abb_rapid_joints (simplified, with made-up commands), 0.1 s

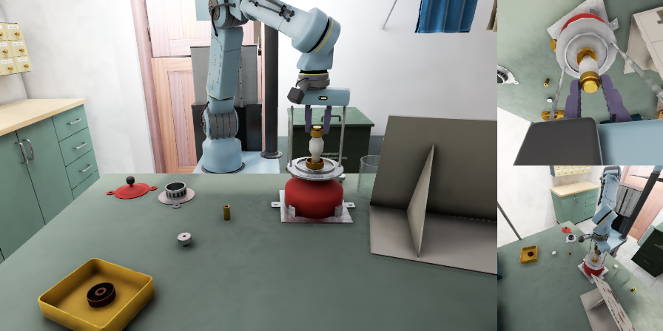R joints -19 21 19 90 -31 83 -149, 475 272 202, 1 0 -100, 26 97 0, 28. Torso joints 391. Base. Camera 1184 180 405, -92 -7 -39, -6 100 -3
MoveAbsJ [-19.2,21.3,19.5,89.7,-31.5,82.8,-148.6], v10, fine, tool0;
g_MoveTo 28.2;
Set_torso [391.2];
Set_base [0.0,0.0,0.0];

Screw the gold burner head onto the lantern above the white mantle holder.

MoveAbsJ [-21.8,20.9,16.4,89.9,-30.0,82.5,-131.8], v150, fine, tool0;
g_MoveTo 15.5;
Set_base [0.0,0.1,0.0];
